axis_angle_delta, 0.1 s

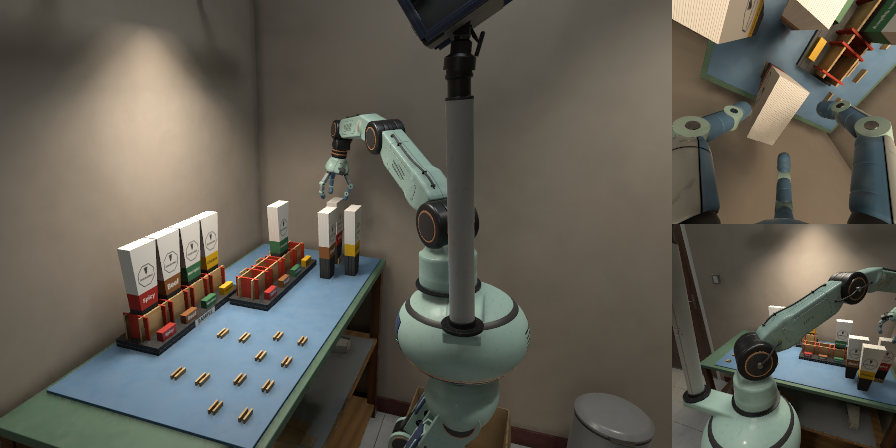R 464 -512 291, 14 0 -99, 99 1 14, 83, tips 0 -50 146, 43 24 146, -43 25 146. Base. Camera -100 1114 693, 31 -91 -29, -95 -32 1

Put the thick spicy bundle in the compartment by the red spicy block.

position: 0.1 0.0 -2.1; gripper: 6.3; thumb: 0.0 1.2 0.0; index: -1.1 -0.6 0.0; middle: 1.1 -0.6 0.0
